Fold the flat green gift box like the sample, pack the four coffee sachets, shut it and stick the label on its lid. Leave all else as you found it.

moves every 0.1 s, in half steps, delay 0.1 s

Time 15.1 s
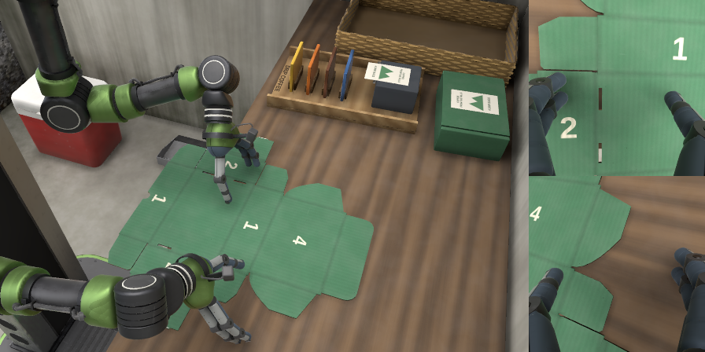C548 R489702356564576515510512401125t500428645i512571647m488571647e373669354 L483703435531593481460495408110t500564646i512437647m488437646e388669461

R550508423493468464500t500497500i500503500m500503500 L450506474509502494500
R548508422493468464500m500502500 L450504474509502494500
R548510422495468465500 L452504475509502494500
R548516422495470465500 L451504476508502496500
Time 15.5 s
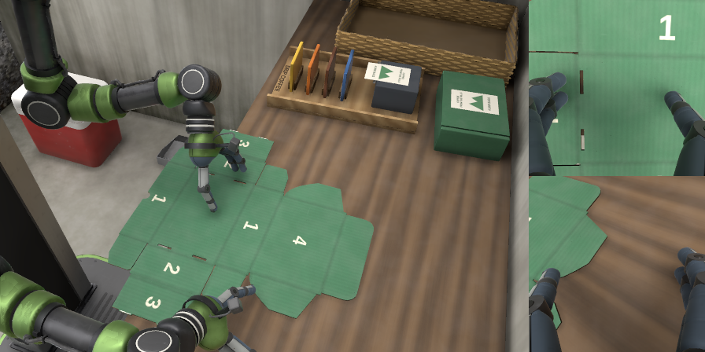C548 R497703345573563524528505404126t500425645i512574646m488574647e380667350 L476704431534593486459501409110t500564646i512437647m488437646e380668463

R545520427495470468500 L454504479508502496500
R530516448497480476500 L467504485
R515508471 L481502492502500497500
hold
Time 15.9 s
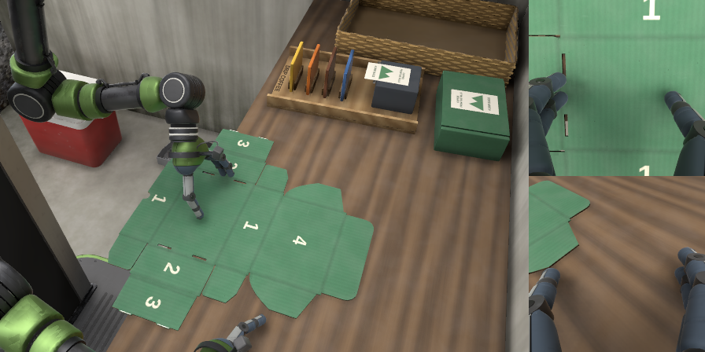C548 R504706334579551535542497409126t500425645i512574646m488574647e393663340 L469705427536593489459506409110t500564646i512437647m488437646e373666467

hold
hold
hold
hold
hold
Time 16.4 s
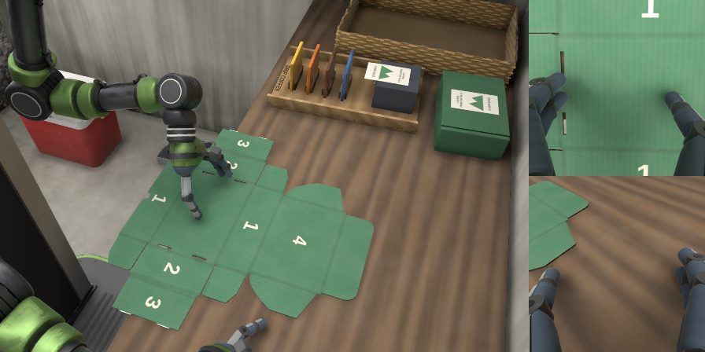C548 R505706333579550535542497409126t500425645i512574646m488574647e394662339 L469705427537592489459506409110t500564646i512437647m488437646e372665467

R499498504 L502500501
hold
hold
L499500502
hold
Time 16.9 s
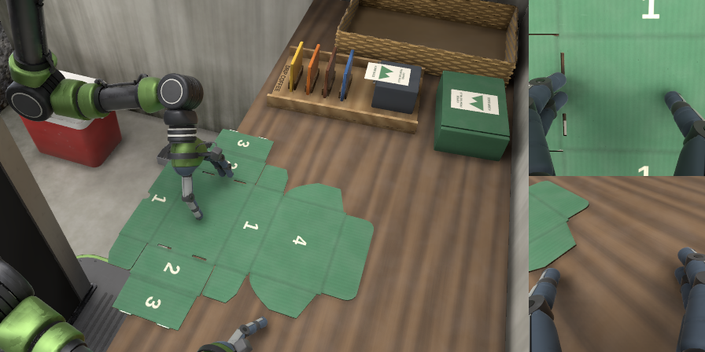C548 R505706334579550535542497409126t500425645i512574646m488574647e394662340 L469705428537592489459506409110t500564646i512437647m488437646e372665467

hold
B496500500
B483500500
B469500500
B460500500
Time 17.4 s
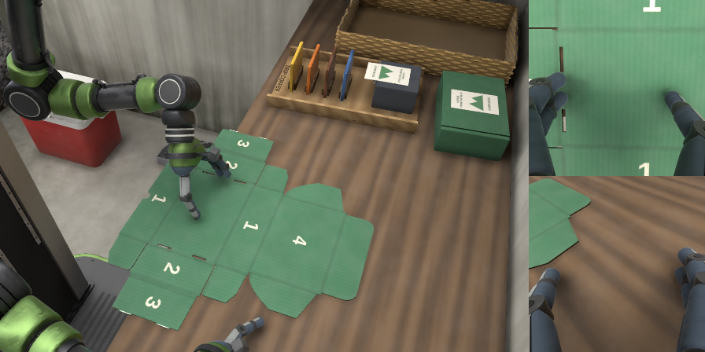C548 R502707335579551535542497409126t500425645i512574646m488574647e391662340 L466706429536593490459506409110t500564646i512437647m488437646e370665468

B463500501
B475500501
hold
hold
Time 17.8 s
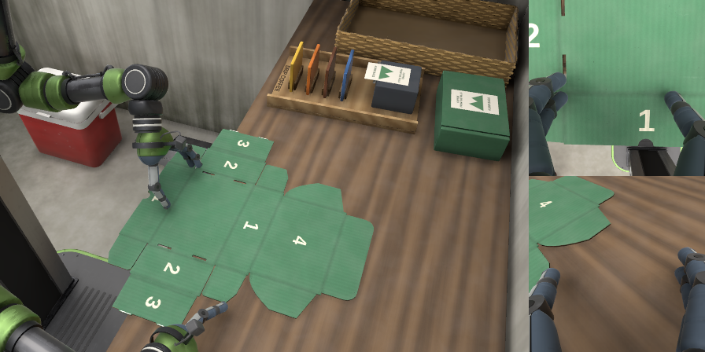C548 R486704340579550535542496410126t500425645i512574646m488574647e377662346 L450704434538592489459506409110t500564646i512437647m488437646e355665473

hold
hold
hold
hold
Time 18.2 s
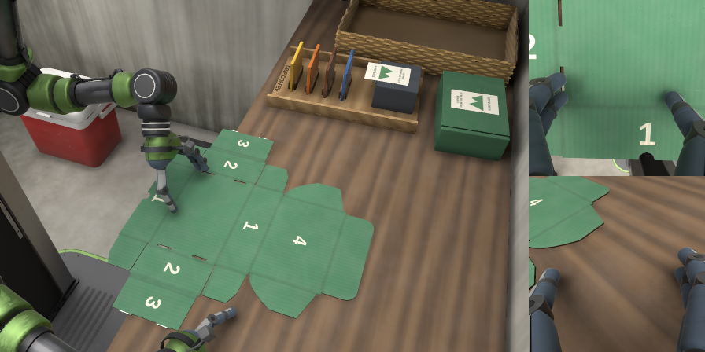C548 R490706339579551535543497410126t500425645i512574646m488574647e378662345 L454705433536593490459506409110t500564646i512437647m488437646e356665473

hold
hold
hold
hold
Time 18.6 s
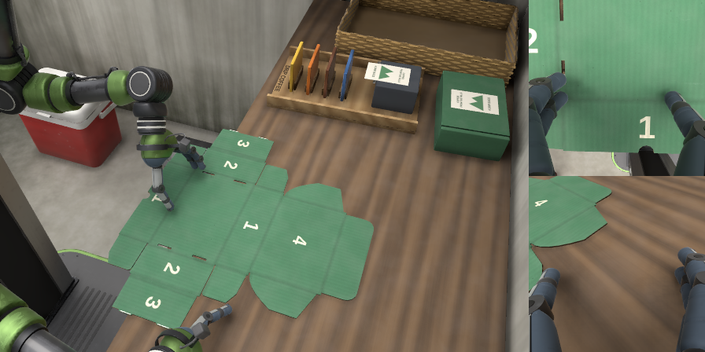C548 R489706339579550535542497410126t500425645i512574646m488574647e378662345 L453705433537592489459506409110t500564646i512437647m488437646e356665473

hold
hold
hold
R499500502 L502510501
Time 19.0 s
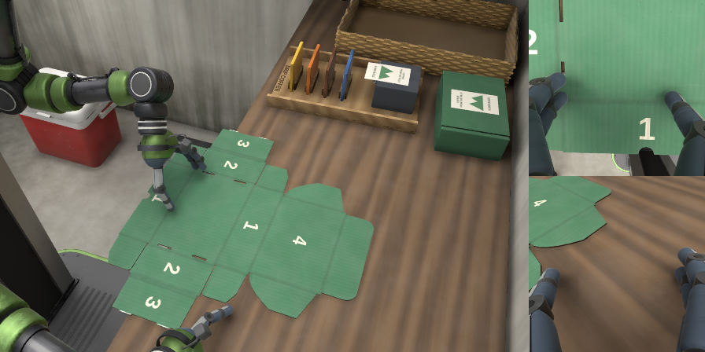C548 R489706340579550535543497410126t500425645i512574646m488574647e378662345 L453705433537592489459506409110t500564646i512437647m488437646e356665473

R502500504 L503522499500502500500
R503500507 L503530499
R505500511 L502530501
R509502523502494494500 L499522502
